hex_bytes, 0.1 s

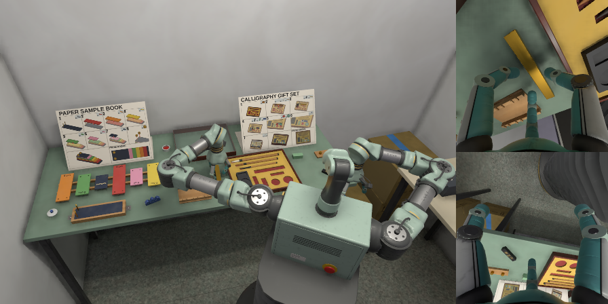R 525 1049 916, 0 100 0, -100 0 5, 142, tips 0 -82 147, 71 41 147, -71 41 147. L -39 1117 1080, 0 100 0, 99 0 15, 48, tips 0 32 147, 28 -16 147, -28 -16 147. Base. Camera 1159, 1 67 74, 100 -1 0

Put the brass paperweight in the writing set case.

80080080080080080000080080080080080080080080080080380184A800800800A92800800800800800800800800800800800800
